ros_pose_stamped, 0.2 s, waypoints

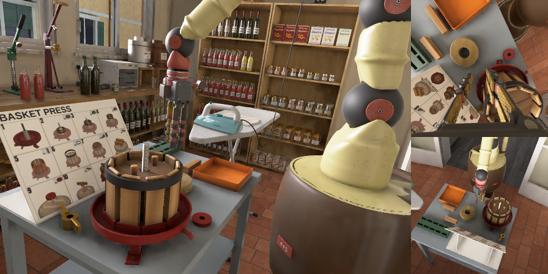R 445 -296 208, 0 -1 -100, -23 97 -1, 36. Base. Camera 644 467 460, -36 -89 -29, -93 34 11
pose: {position: {x: 0.4447, y: -0.2964, z: 0.2085}, orientation: {x: 0.118, y: -0.993, z: 0.003, w: 0.001}}
gripper: {position: 0.0360}
base: {forward: 0.0000, left: 0.0000, turn_left: 0.000}

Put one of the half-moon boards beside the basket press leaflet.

pose: {position: {x: 0.4778, y: -0.2492, z: 0.2317}, orientation: {x: 0.235, y: -0.972, z: 0.001, w: 0.000}}
base: {forward: -0.0002, left: -0.0004, turn_left: 0.001}
